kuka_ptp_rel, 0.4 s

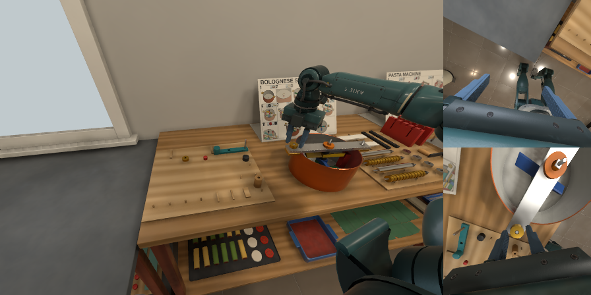R joints 114 72 -113 87 -83 91 82, 451 -465 148, -1 0 -100, -92 -38 1, 36. L joints 130 64 -89 125 -53 109 -113, 291 248 310, 0 0 -100, 0 -100 0, 110. Torso joints 335. Base. Head -24 36. Camera 109 -36 478, 74 -33 -59, -41 -91 0

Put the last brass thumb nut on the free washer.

R: PTP_REL {A1 -1.83, A2 -9.88, A3 2.18, A4 -5.64, A5 3.01, A6 0.19, A7 3.90}
